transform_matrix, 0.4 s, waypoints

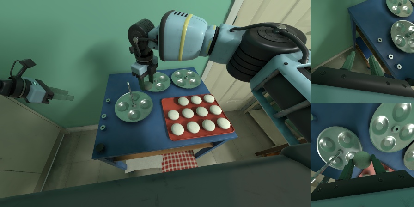R 580 -19 914, 0 0 -100, 71 -70 0, 51. L 561 337 909, 43 -42 -80, -70 -72 0, 42. Base. Camera 205 -10 1250, 60 -8 -79, -13 -99 0
right matrix: 0.703 0.711 -0.004 0.580 0.711 -0.703 -0.005 -0.019 -0.007 0.000 -1.000 0.914; gripper: 0.051
left matrix: 0.572 -0.699 0.430 0.561 -0.561 -0.715 -0.417 0.337 0.599 -0.003 -0.801 0.909; gripper: 0.042
base: 0.000 0.000 0.000

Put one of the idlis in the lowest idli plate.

right matrix: 0.704 0.711 0.004 0.585 0.711 -0.704 -0.004 0.067 0.000 0.006 -1.000 0.927; gripper: 0.048
left matrix: 0.572 -0.699 0.430 0.561 -0.560 -0.715 -0.418 0.337 0.600 -0.002 -0.800 0.909
